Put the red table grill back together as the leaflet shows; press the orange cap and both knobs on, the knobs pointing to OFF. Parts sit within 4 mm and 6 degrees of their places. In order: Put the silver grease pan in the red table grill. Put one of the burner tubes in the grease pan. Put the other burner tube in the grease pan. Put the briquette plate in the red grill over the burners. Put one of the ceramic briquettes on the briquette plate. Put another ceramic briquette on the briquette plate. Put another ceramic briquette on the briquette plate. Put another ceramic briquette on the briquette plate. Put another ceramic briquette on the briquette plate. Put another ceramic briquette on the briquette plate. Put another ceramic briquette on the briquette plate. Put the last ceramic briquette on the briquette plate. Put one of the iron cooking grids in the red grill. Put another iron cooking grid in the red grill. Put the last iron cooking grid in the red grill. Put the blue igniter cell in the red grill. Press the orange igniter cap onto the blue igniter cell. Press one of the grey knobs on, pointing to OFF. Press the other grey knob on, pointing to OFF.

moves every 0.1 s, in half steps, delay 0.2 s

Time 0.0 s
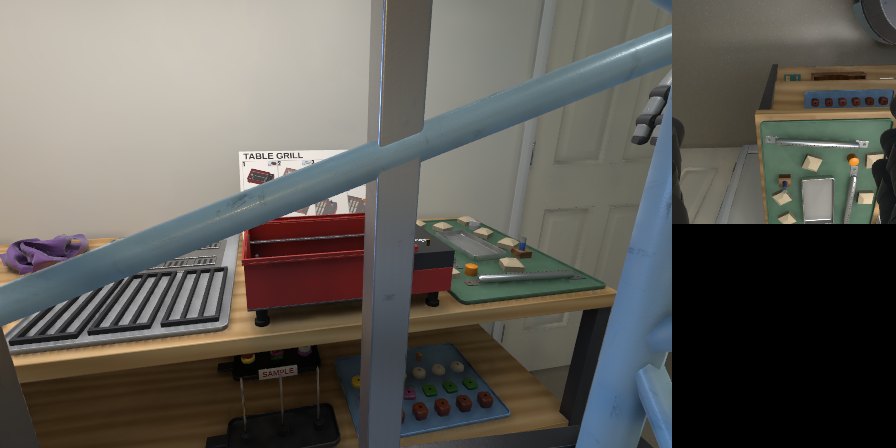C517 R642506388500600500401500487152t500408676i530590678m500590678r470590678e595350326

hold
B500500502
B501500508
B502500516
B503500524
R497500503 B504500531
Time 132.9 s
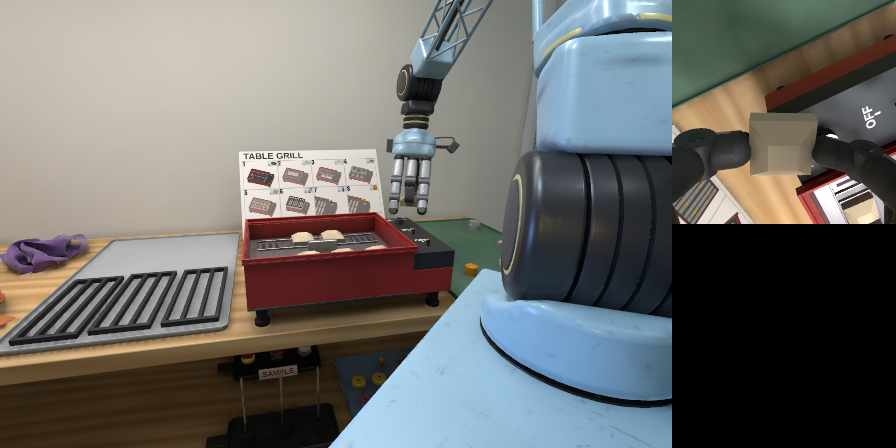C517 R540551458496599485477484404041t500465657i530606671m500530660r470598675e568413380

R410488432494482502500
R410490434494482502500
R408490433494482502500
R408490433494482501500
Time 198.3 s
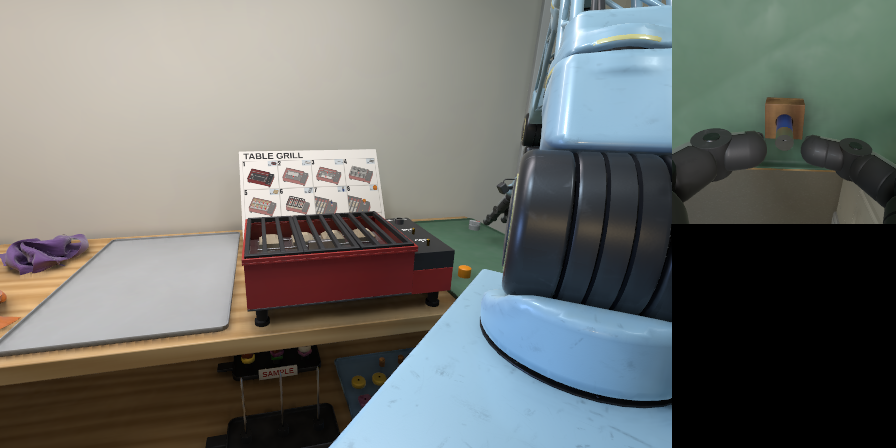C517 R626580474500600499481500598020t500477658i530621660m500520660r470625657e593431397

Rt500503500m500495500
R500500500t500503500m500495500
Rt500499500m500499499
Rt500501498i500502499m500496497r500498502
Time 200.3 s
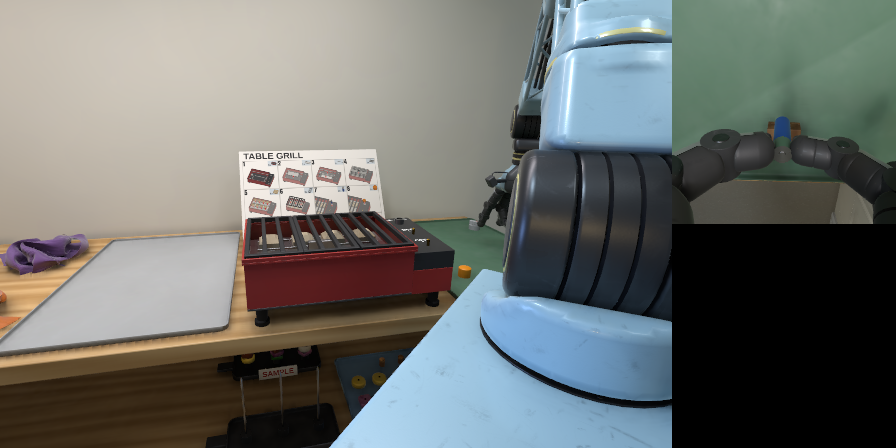C517 R612571470500600500481500598009t500482657i530597676m500514660r470597676e582421389

R397462473
R397462473r500498500
R397462473
R397462475
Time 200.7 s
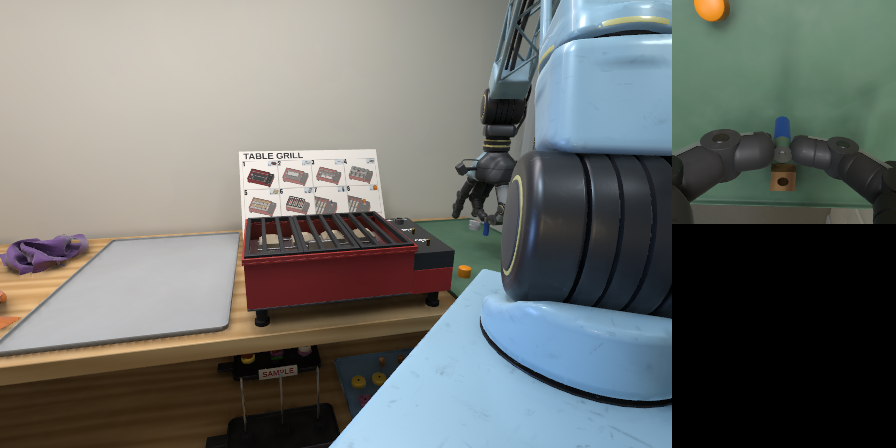C517 R593564465501600501480499598009t500482657i530596676m500514660r470596676e573415382

R397462475
R397462473
R397462473
R397464473
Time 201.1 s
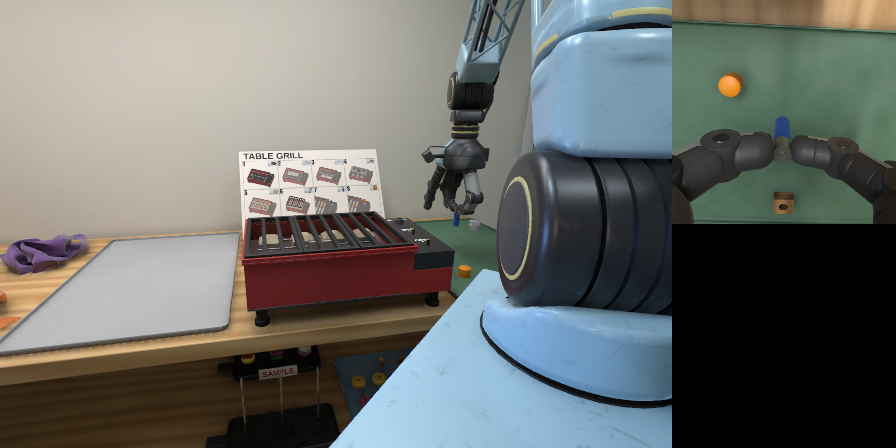C517 R571556460501600501480500598009t500482657i530595677m500514660r470594676e563409373

R400468476
R407474477
R427484482
R449494487
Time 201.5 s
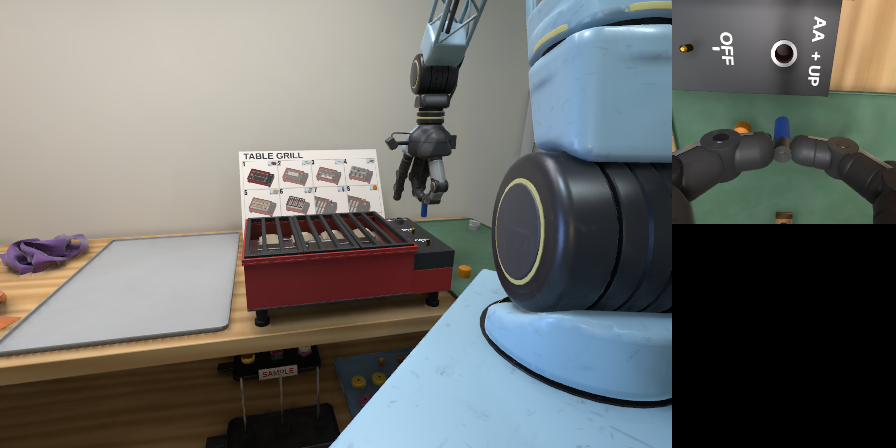C517 R547547453501600501480500598009t500482657i530595677m500514660r470594676e554405363

R473502494
R488506497
hold
hold
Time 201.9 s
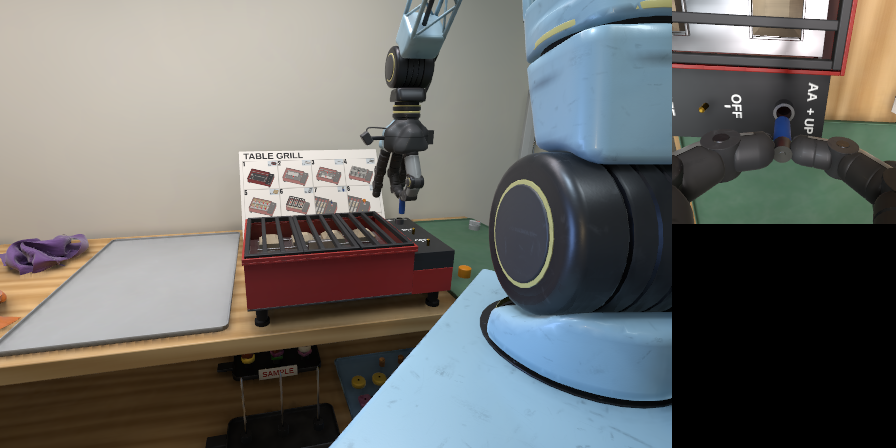C517 R537546451501600500480500598009t500482657i530595677m500514660r470594676e552404362

hold
R501506502
R501512502499498503500
R501516502
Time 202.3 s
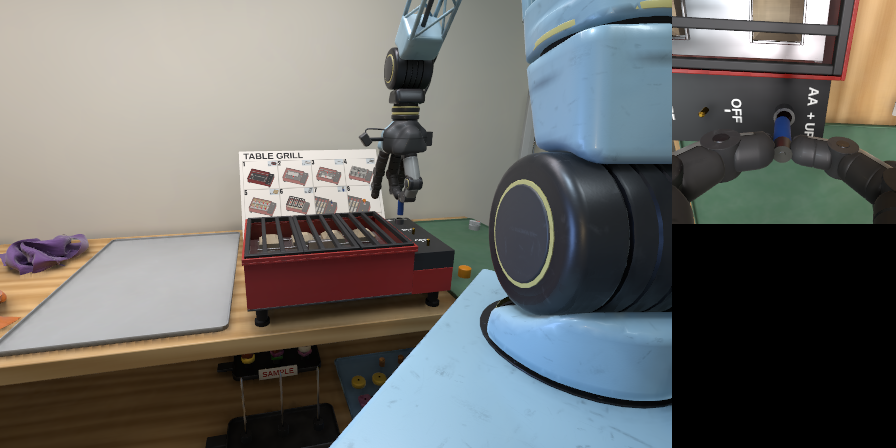C517 R537547451500600500480500598009t500482657i530595677m500514660r470594676e552404362

R501514502501500502500
R500514500e508502509
R499512498
R502508499
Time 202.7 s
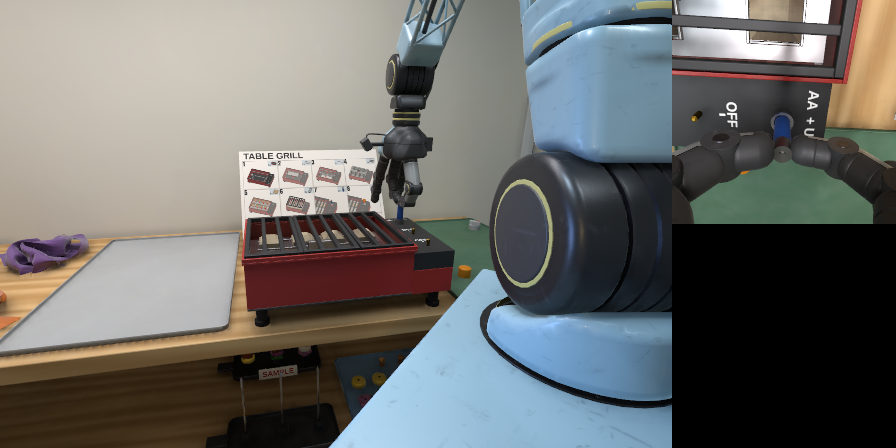C517 R537550451499600500480500598009t500482657i530595677m500514660r470594676e553405365

hold
hold
hold
R498508501
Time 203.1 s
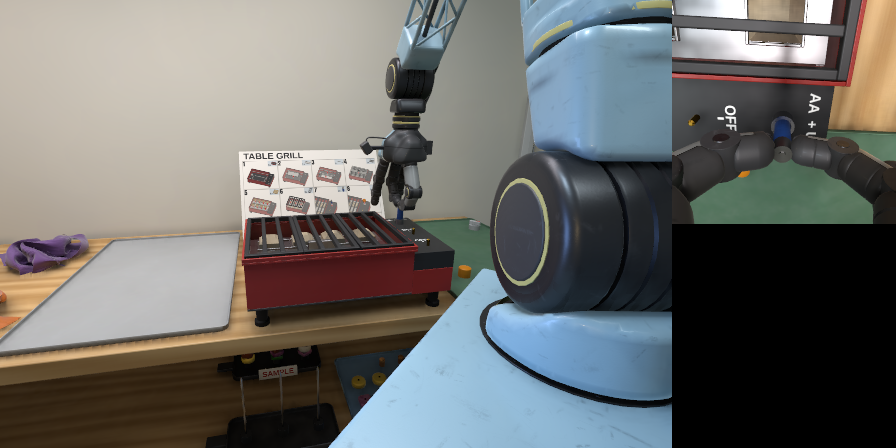C517 R537552451499600500480500598009t500482657i530595677m500514660r470594676e553405365

R498516501t500503499m500493497
R500526500t500501500m500497499
R500528500t500499500m500500499
R500520500m500501500
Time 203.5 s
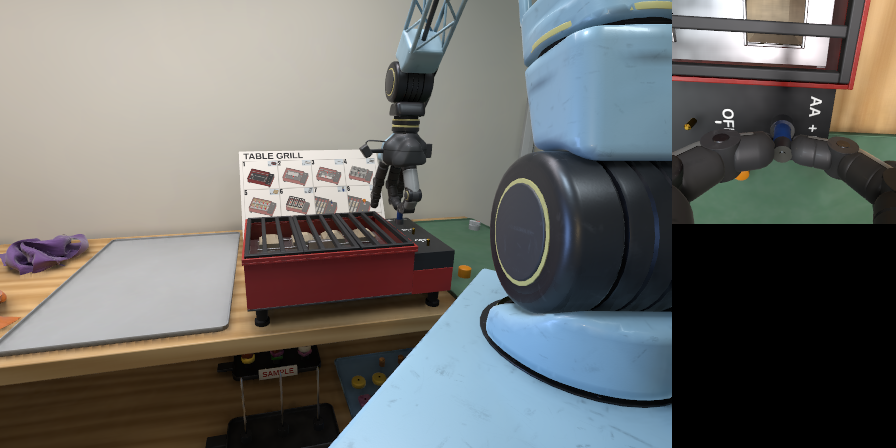C517 R537555451499600500480500598010t500481657i530595677m500514660r470594676e553406367

R500512500t500499499
Rm500501500
Rt500497500i500502499m500503500r500502499
Rt500496500m500505500
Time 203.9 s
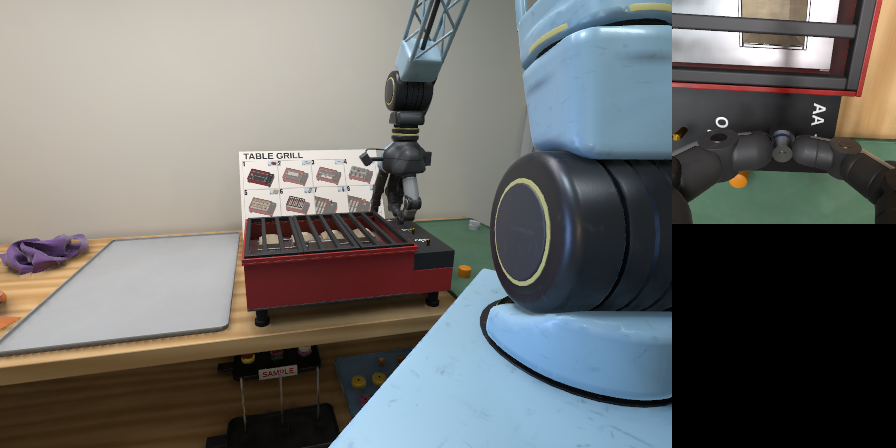C517 R537558451499600500480500598013t500480657i530595677m500516660r470594676e553407370

Rm500505500
Rt500499500i500512493r500512494
Ri500517490m500501500r500516491
R500498500t500499501i500516490m500502500r500520488
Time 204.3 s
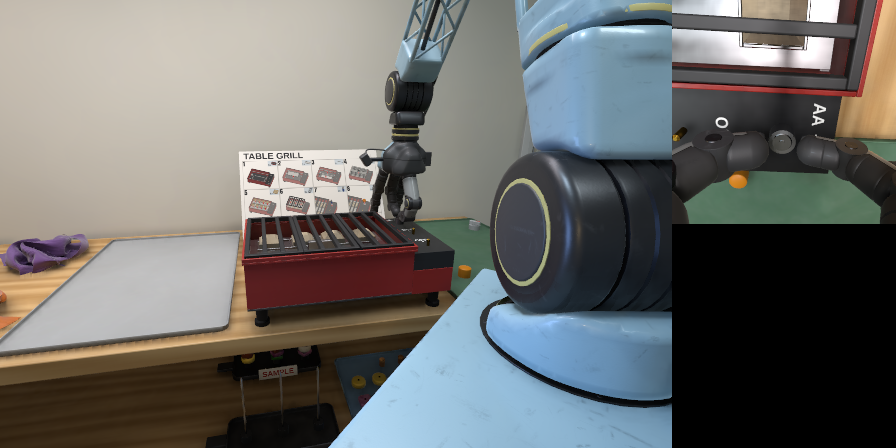C517 R537558451499600500480500598020t500476657i530597676m500520660r470596675e553407370

R502490499t500496501i500515490m500505500r500517489
R506480499t500492500i500512491m500508500r500512491
R525474493500496500500t500492500i500509493m500508500r500506495
R548474490500494500500r500502498
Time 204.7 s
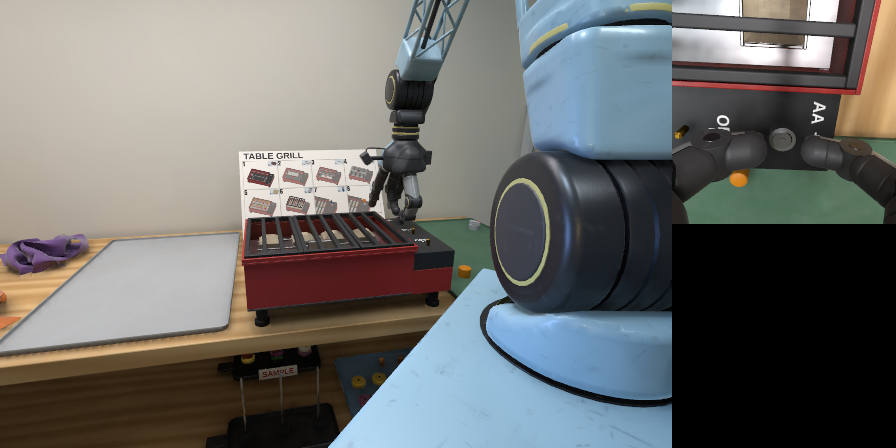C517 R538556451499600500480500598029t500473658i530621661m500525660r470622659e553406368

R575480483500490500500i500504497r500505496
R595492478502486499500i500502498
R605506476501484497500r500503497
R604518479499484498500
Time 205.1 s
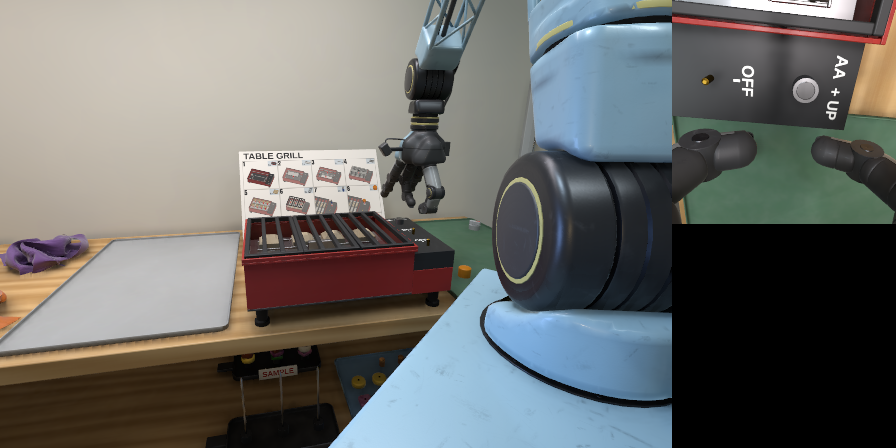C517 R552552448499600501472499596039t500468657i530624658m500530660r470624658e557404362

R592540480500484500500
R576560485502484499500
R554576488501484497500
R534580492501486497500
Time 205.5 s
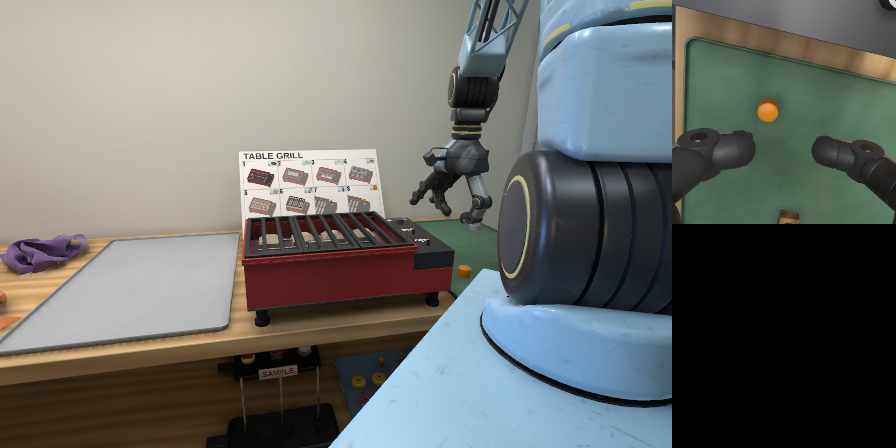C517 R572560444499600501461498592040t500467658i530624657m500530660r470625657e564405364

R516566497
R506546498
R500526500500498500500
R500512500
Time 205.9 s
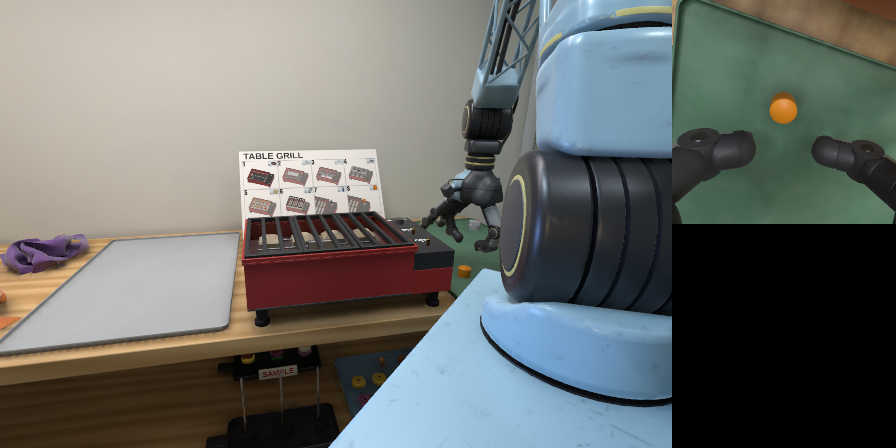C517 R576574443499600502455498589040t500467658i530624657m500530660r470625657e568410374

hold
hold
R500500500
hold
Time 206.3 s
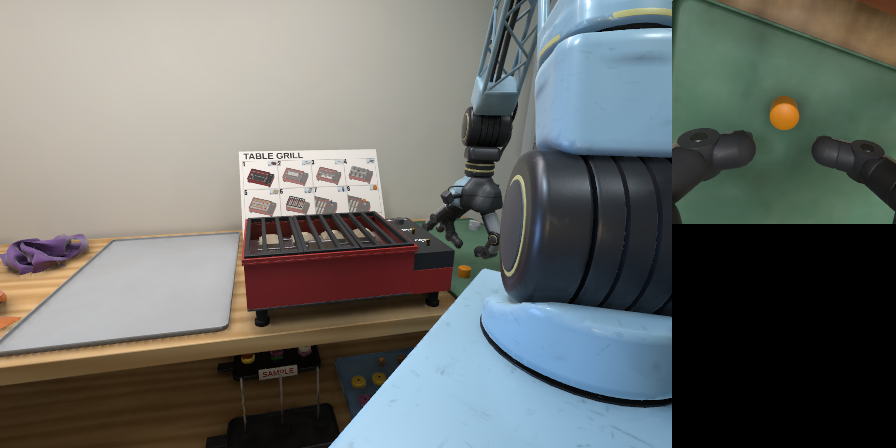C517 R576575443499600501454498589040t500467658i530624657m500530660r470625657e568411376

R500502500
R498510501e507506506
R498524501500502500500e510510518
R500542500
R500554500t500502500m500498500
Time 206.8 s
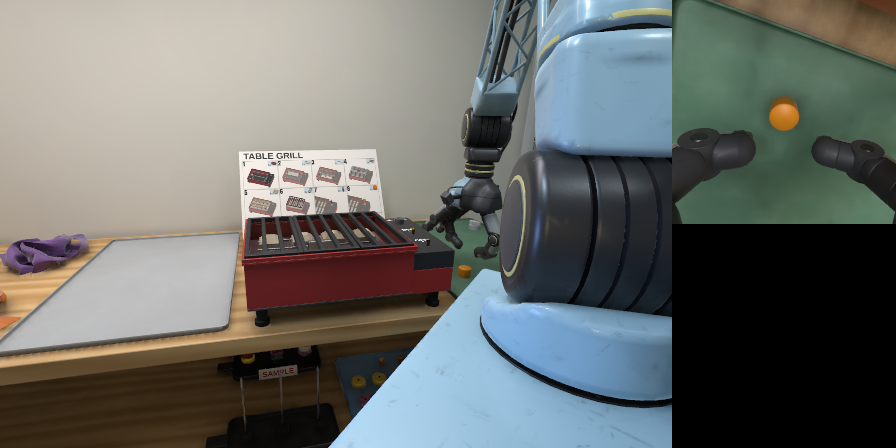C517 R576577443499600501454498589040t500467658i530624657m500530660r470625657e570412378

R500550500t500506500m500495500
R498538501t500509500m500492500
R498522501t500511500m500490500
R500512500t500509500m500490500
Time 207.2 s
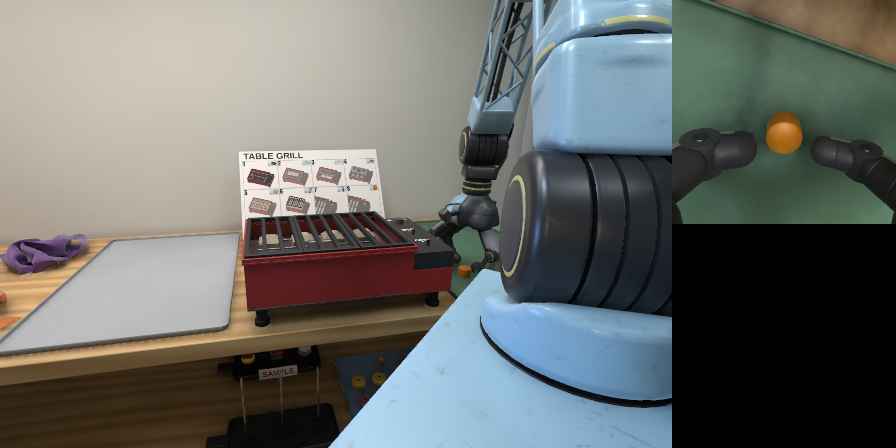C517 R576587443499600501455499589033t500471658i530624657m500527660r470625657e571417386

Rt500499499i500499501m500494498r500499501
Rt500507494i500495504m500480488r500494505
Rt500516489i500493506m500468478r500493506
Rt500520488i500492506m500466476r500492506
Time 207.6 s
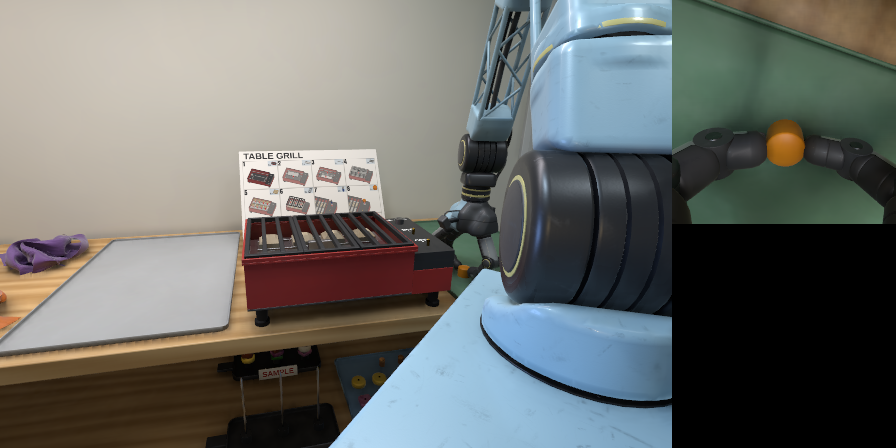C517 R576589443499600501455498589024t500475658i530624658m500522660r470624657e571417387

Rt500523488i500492506m500465477r500492506
Ri500492506r500492506
Ri500492505r500492505
Ri500492505r500492505
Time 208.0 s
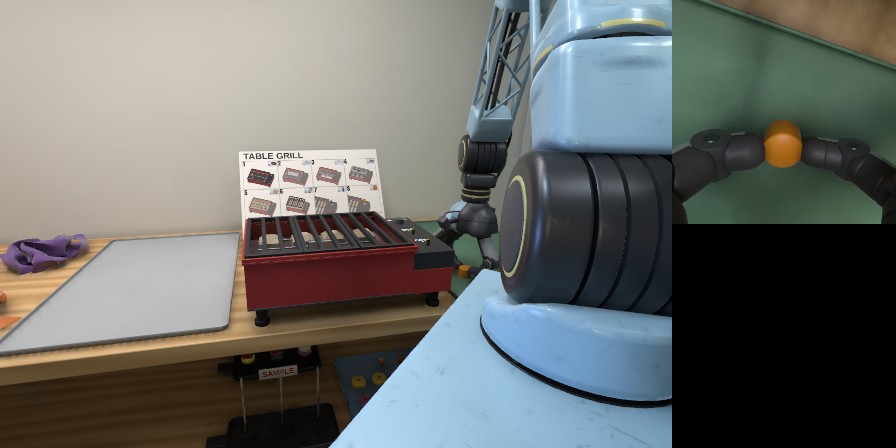C517 R576589443499600501455498589022t500476657i530614665m500521659r470614665e571418387

Rt500522487i500492505m500464476r500492505
Ri500492505r500492505
R499502498i500492505r500492505
R499494498
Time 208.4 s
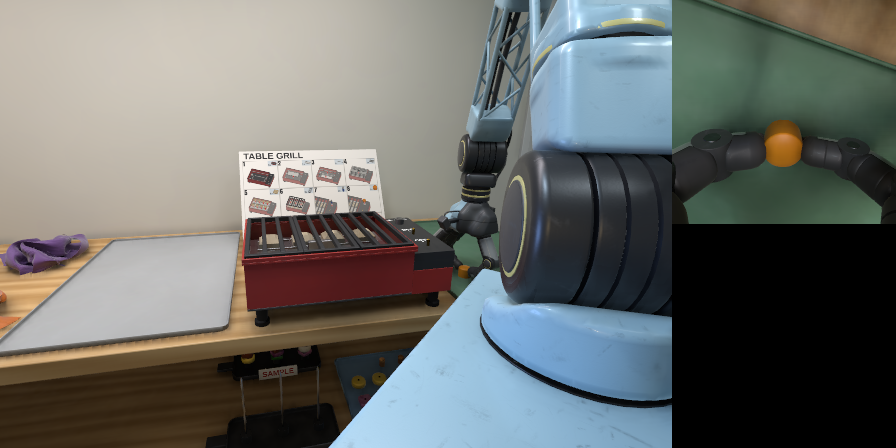C517 R576589443499600502455498589022t500476657i530606671m500521659r470606671e571417387

R499484498
R499462498499502498500
R496440500499504498500
R487416501500508500500
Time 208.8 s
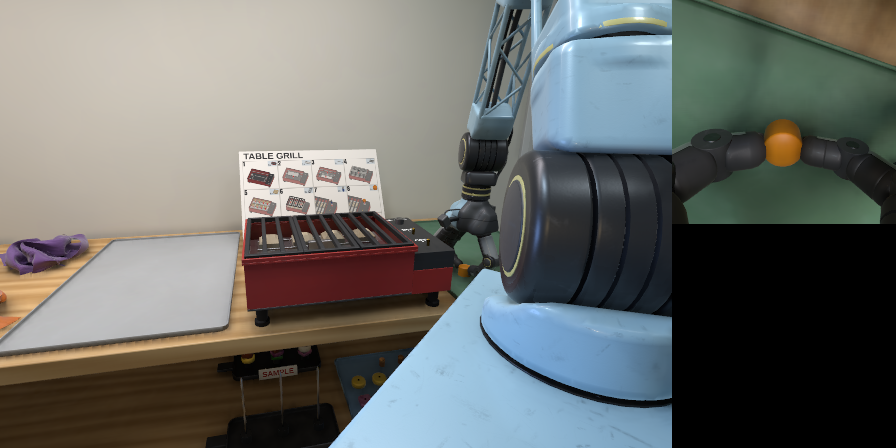C517 R576587443499600502455498589021t500476657i530600675m500520660r470599675e570415384

R480402504498512501500
R466400508498514501500
R450406511500514500500
R432418514500514500500
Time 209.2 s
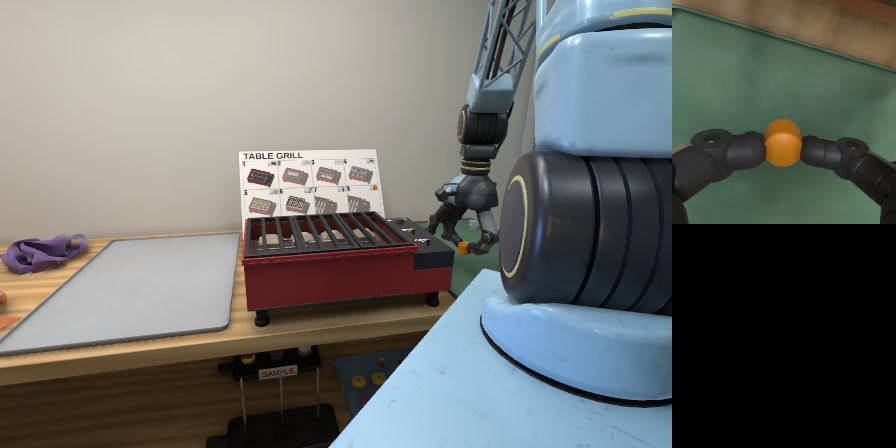C517 R573568444499600502462498592021t500476657i530599675m500520660r470599675e564407369

R418432518498514501500
R407450521498514501500
R402466521498514501500
R406482519498512501500
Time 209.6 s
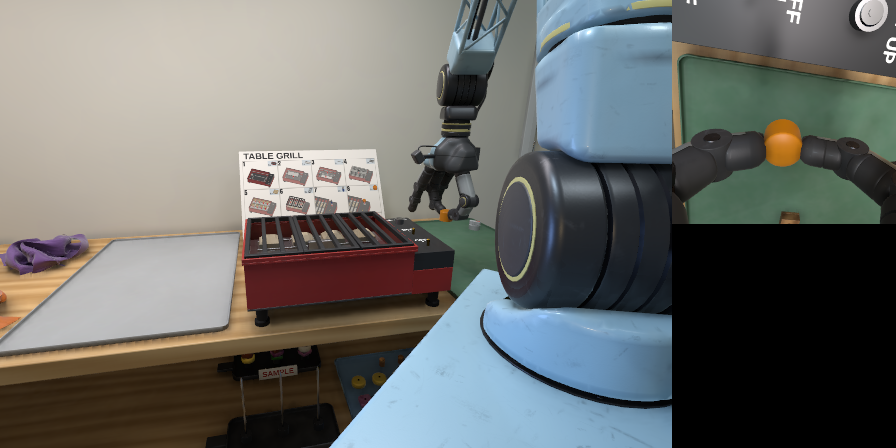C517 R558552447500600502472498596021t500476657i530599675m500520660r470599675e557404360

R418498518501508502500
R446516512501506502500
R472524506
R489520505
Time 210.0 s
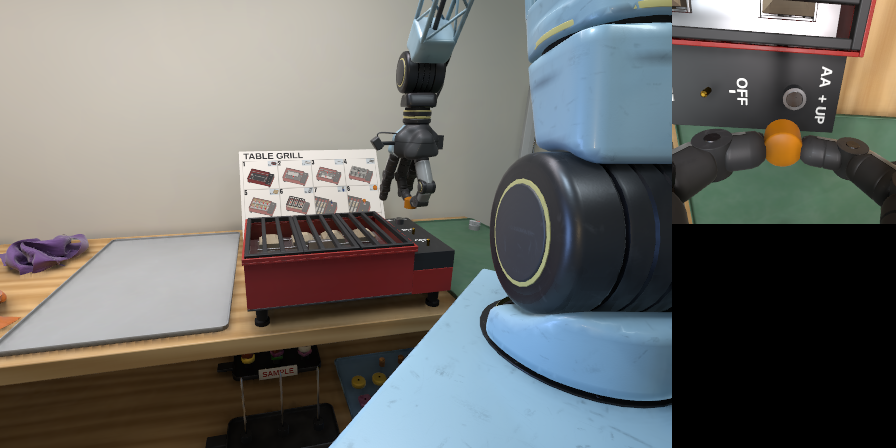C517 R540549451500600502479498598021t500476657i530599675m500520660r470599675e552405363

R496512502
hold
hold
hold
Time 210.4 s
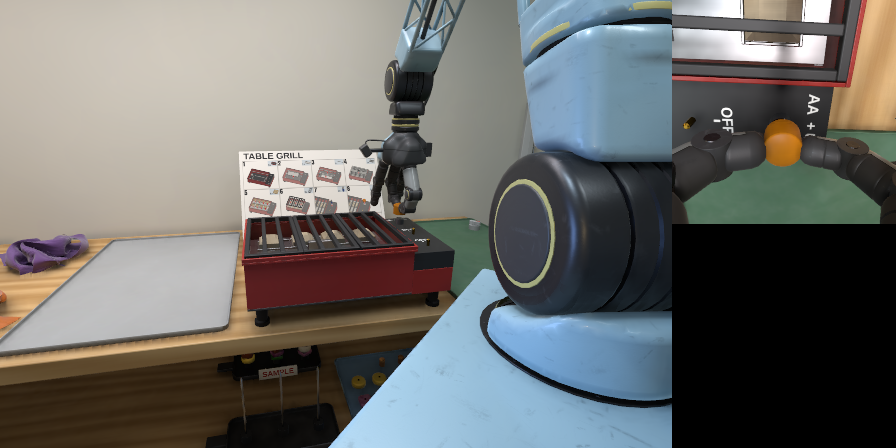C517 R537553451500600502480498598021t500476657i530599675m500520660r470599675e552406365

R503506501e509502507
R504510500e509504511
R503514501498500501500e503506512
R500514500e500506511
